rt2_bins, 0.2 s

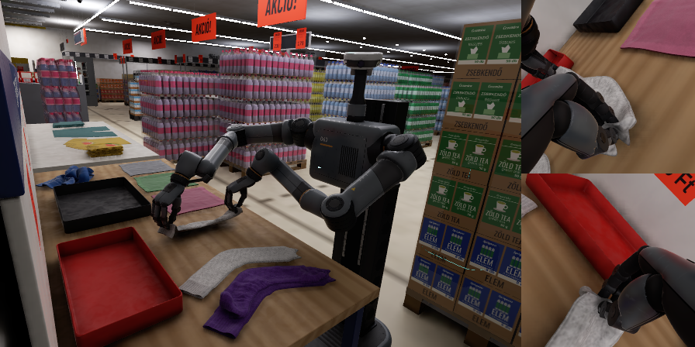R 674 -245 69, 8 3 -100, 94 33 8, 0, tips 17 42 121, 25 58 124, 6 57 123, -13 54 121. L 408 -235 70, 0 -1 -100, -90 44 0, 0, tips 17 -42 122, 24 -57 124, 6 -56 123, -13 -53 121. Base. Camera 1026 654 537, -61 -74 -29, -78 63 4

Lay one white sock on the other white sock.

0 129 147 140 130 121 131 255 128 128 128 128 128 128 128 128 128 128 128 128 129 147 141 128 128 128 255 128 128 128 128 128 128 128 128 128 128 128 128 128 128 128
